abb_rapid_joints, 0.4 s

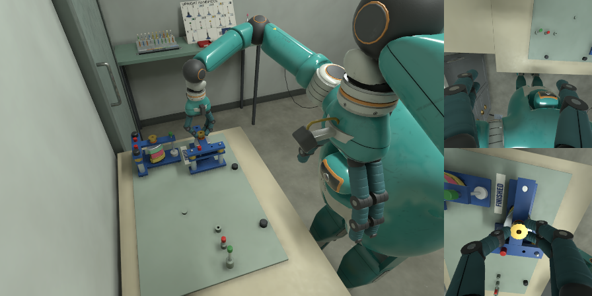R joints 111 98 -96 110 104 -78 -161, 433 -396 136, 0 0 -100, -97 -23 0, 20, tips 0 -19 145, 12 18 146, -12 19 146. L joints 128 66 -54 106 -51 115 -6, 342 146 406, 0 0 -100, 0 -100 0, 126, tips 0 75 145, 12 -74 147, -12 -74 147. Torso joints 442. Base. Camera 565 336 707, -21 -72 -66, -95 30 -2
T_ROB_R: MoveAbsJ [110.9,98.3,-96.3,109.6,103.7,-78.4,-161.4], vmax, fine, tool0;
T_ROB_R: g_MoveTo 20.3;
T_ROB_R: Set_thumb [0.0,-19.3,144.9];
T_ROB_R: Set_index [11.5,17.6,146.1];
T_ROB_R: Set_middle [-11.5,18.5,146.4];
T_ROB_L: MoveAbsJ [128.3,65.7,-54.2,106.2,-51.0,115.5,-6.5], vmax, fine, tool0;
T_ROB_L: g_MoveTo 126.1;
T_ROB_L: Set_thumb [0.0,75.1,145.4];
T_ROB_L: Set_index [11.5,-74.0,146.6];
T_ROB_L: Set_middle [-11.5,-74.0,146.5];
Set_torso [442.1];
Set_base [0.0,0.0,0.0];

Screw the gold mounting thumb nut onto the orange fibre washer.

T_ROB_R: MoveAbsJ [108.9,98.0,-95.9,109.5,103.0,-76.9,-136.9], vmax, fine, tool0;
T_ROB_R: g_MoveTo 3.6;
T_ROB_R: Set_thumb [0.0,4.9,133.8];
T_ROB_R: Set_index [11.5,-1.5,139.0];
T_ROB_R: Set_middle [-11.5,-1.7,138.2];
T_ROB_L: MoveAbsJ [128.3,65.5,-54.3,105.9,-51.2,115.5,-6.6], vmax, fine, tool0;
Set_base [-0.1,0.0,0.0];
